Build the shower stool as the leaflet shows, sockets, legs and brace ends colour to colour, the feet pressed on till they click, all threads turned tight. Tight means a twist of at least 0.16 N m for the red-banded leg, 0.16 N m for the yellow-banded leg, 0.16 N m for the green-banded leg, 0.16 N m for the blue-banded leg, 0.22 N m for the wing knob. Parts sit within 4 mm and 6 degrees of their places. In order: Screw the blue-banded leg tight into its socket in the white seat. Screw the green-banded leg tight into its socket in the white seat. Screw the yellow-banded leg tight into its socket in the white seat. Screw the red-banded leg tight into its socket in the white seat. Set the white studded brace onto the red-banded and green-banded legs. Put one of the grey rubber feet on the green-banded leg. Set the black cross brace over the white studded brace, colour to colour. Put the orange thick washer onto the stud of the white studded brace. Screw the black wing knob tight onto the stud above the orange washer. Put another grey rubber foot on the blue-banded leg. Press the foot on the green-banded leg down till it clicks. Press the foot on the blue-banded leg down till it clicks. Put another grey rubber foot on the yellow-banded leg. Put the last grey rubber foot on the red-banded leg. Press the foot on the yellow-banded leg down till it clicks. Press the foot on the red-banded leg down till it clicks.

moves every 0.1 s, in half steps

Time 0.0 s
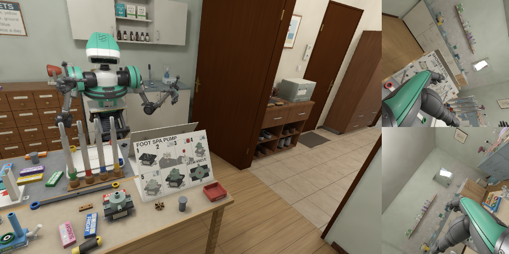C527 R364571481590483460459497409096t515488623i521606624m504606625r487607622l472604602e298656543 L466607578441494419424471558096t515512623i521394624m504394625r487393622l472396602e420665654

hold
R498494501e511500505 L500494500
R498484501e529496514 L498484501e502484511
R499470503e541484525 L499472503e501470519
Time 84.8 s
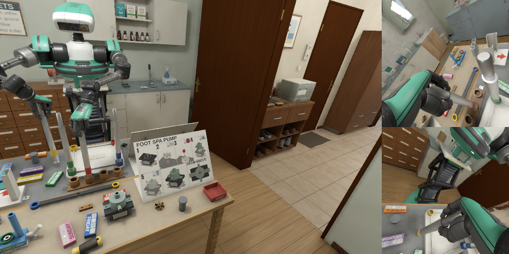C527 R319617474500600501511499599019t514529625i524563626m506564625r489543556l478542551e253569495 L383618447500600500509500600020t515471624i524437625m507436625r490460561l479461555e398565554

L501442502
L499444503t502478493r500499497l500499498
L499444503
L498456501
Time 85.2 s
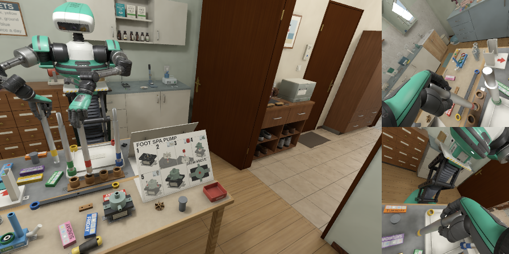C527 R319617474500600501511499599019t514529625i524563626m506564625r489543556l478542551e253569495 L383607447500600499509501600020t515471624i525437625m507436625r490459558l479460552e400561554

L500476500r499499498l500499499
hold
hold
hold
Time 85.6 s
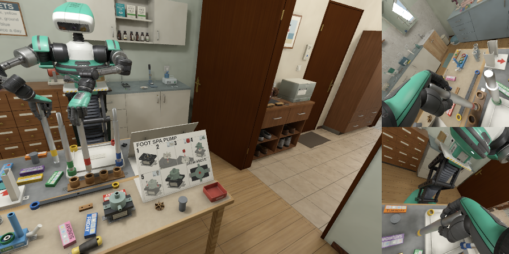C527 R319617474500600501511499599019t514529625i524563626m506564625r489543556l478542551e253569495 L383606447500600500509500600020t515471624i525437625m507436625r490458556l478459552e400560554

hold
B497500500
B486500500
B470500501
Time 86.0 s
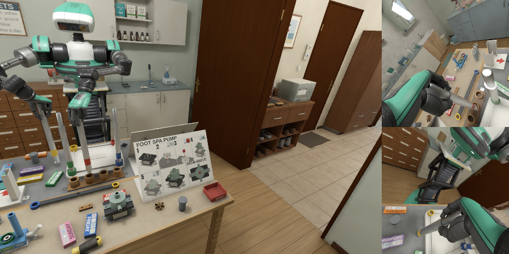C527 R318618475500600501511499599019t514529625i524563626m506564625r489543556l478542551e252569496 L382607448500600500509500600020t515471624i525437625m507436625r490458556l478459551e399560556

B455501501
B445501501
B439501501
B440501501
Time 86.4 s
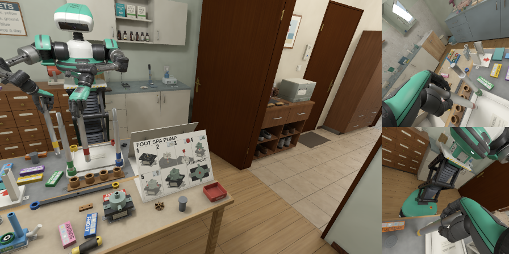C527 R306617497500600500511500599019t514529625i524563626m506564625r489543556l478542551e242569515 L371605471500600500508500600020t515471624i525437625m507436625r490458556l478459551e389560574

B445501501
R504504492500500500500 B456501501
B469500501
Lt503478493r500499499l500499499 B486500500
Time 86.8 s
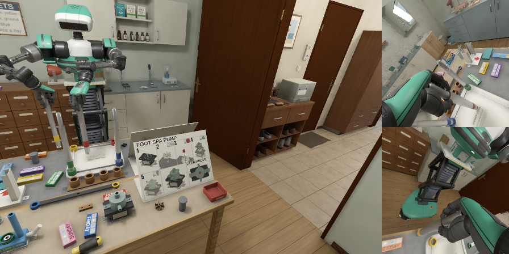C527 R299617512500600500511500599019t514529625i524563626m506564625r489543556l478542551e233569531 L363605485500600499508501600020t515471624i525437625m507436625r490458556l478459551e380560591

R504502492
hold
hold
hold
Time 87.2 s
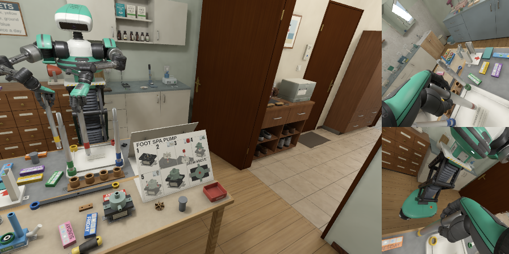C527 R299618510500600501511499599019t514529625i524563626m506564625r489543556l478542551e232569532 L364606484500600500508500600020t516471624i525437626m507436625r490457555l478458551e380560592

hold
hold
hold
hold
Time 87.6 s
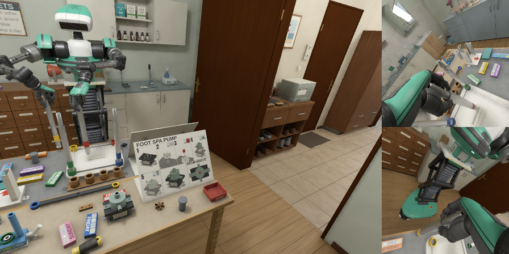C527 R298617512500600500511500599019t514529625i524563626m506564625r489543556l478542551e232569532 L363605485500600500508500600020t516471624i525437626m507436625r490457555l478458551e380560592

hold
hold
L505494518500490500500
R502496503 L512492540500480500500
